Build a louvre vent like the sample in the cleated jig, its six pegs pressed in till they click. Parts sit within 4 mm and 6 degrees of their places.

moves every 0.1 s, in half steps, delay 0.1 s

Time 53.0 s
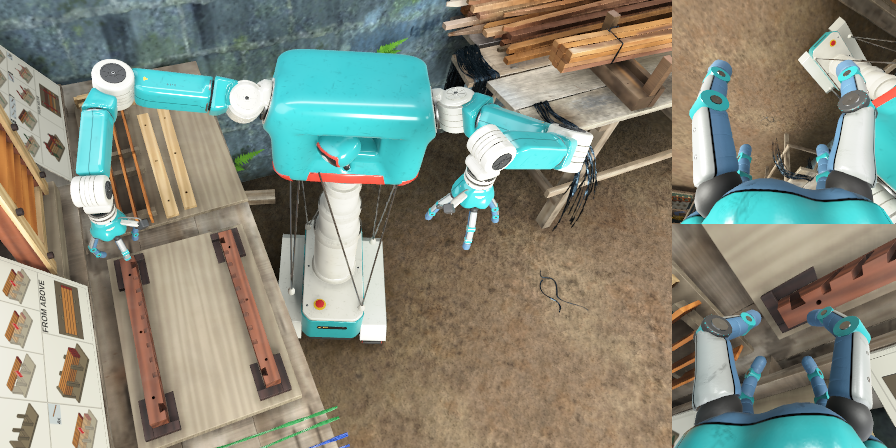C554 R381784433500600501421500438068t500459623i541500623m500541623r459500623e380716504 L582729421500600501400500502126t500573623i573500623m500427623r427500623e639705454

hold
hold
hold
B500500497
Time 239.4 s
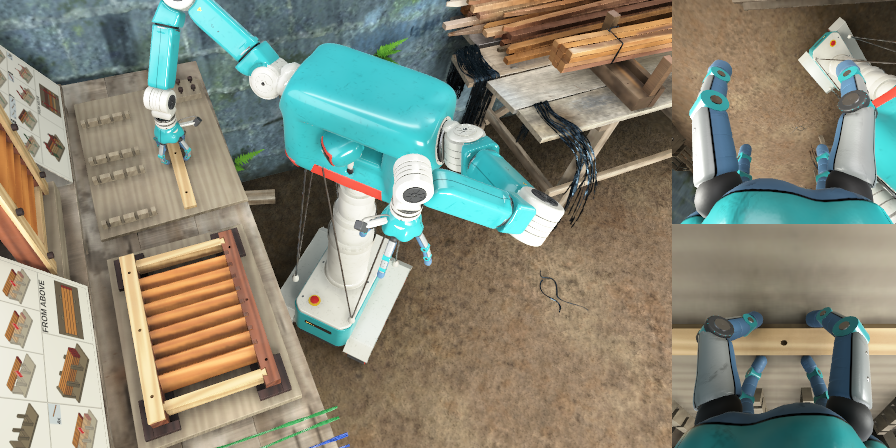C554 R394808536501600501459501409062t500463623i538500623m500538623r461500623e412697575 L544729400500600500411500545126t500573623i573500623m500427623r427500623e609705406

Rt500505500i495500500m500496500r505500500
Rt500499500i495500500m500496500r505500500
Rt500498500i495500500m500496500r505500500
Ri495500500m500501500r505500500
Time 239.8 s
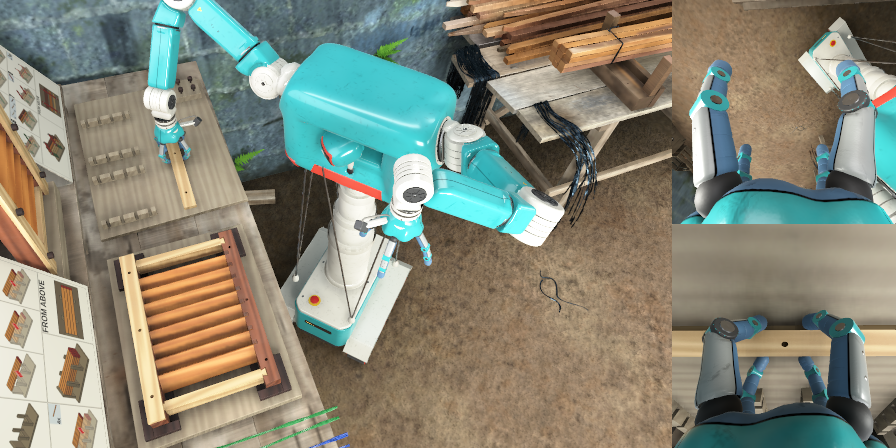C554 R394808536501600501459501409055t500466623i534500623m500534623r465500623e412697575 L544729400500600500411500545126t500573623i573500623m500427623r427500623e609705406

Ri500500501m500501500r505500500
R500500500t500504499i495500499m500496499r505500499
Rt500509498i489500497m500488497r511500497
Rt500513496i482500494m500482495r517500494
Rt500511497
hold
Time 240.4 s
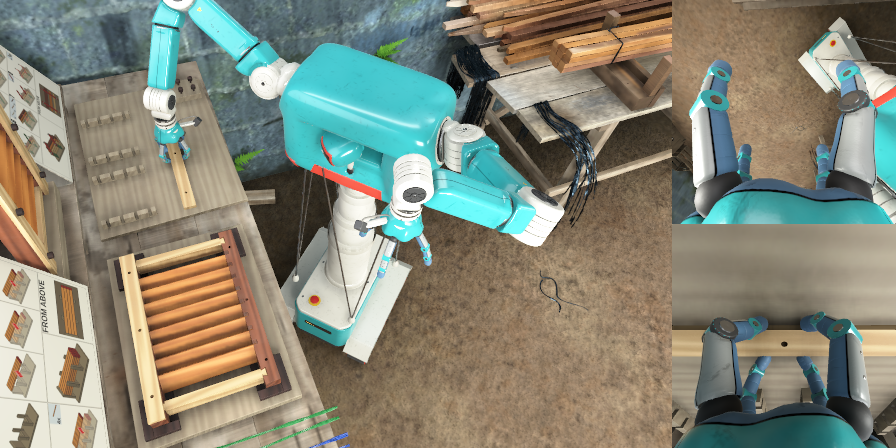C554 R394808535501600501459501409049t500468622i532500622m500531622r469500622e411697575 L544729400500600500411500545126t500573623i573500623m500427623r427500623e609705406

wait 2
R502476501
R502450501
R501416496
R506398489
